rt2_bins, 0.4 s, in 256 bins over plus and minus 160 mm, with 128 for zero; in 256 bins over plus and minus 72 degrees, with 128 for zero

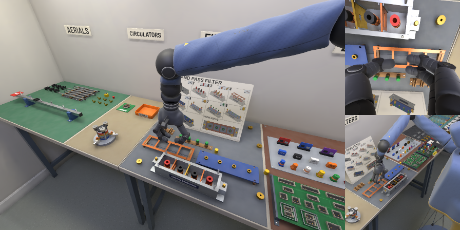R 619 197 85, 0 1 -100, 8 100 1, 24, tips 0 -29 159, 15 18 160, -15 18 160. Camera 140 26 577, 78 27 -57, 32 -95 0

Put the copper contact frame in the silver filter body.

0 142 141 116 128 128 128 231 128 134 128 128 128 128 128 128 128
